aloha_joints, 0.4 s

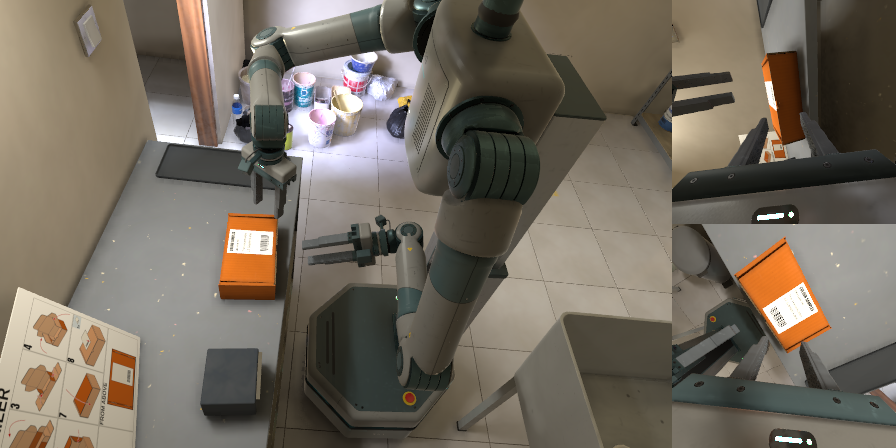R joints 63 21 -86 121 64 -98 45, 427 -28 170, 1 0 -100, 79 -62 1, 60. L joints 2 22 -93 113 -73 -95 1, 315 42 76, 96 3 -28, -28 -1 -96, 60. Torso joints 869. Base. Camera 363 722 1012, -10 -64 -76, -99 1 12
[0.033, 0.386, -1.625, 1.973, -1.281, -1.657, 0.010, 0.47, 1.095, 0.372, -1.502, 2.117, 1.125, -1.705, 0.793, 0.47, 0.869, 0.000, 0.000, 0.000]

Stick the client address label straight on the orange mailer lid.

[0.010, 0.398, -1.636, 1.997, -1.314, -1.673, 0.001, 0.47, 1.179, 0.465, -1.438, 2.218, 1.256, -1.745, 0.796, 0.47, 0.868, 0.000, 0.000, 0.000]
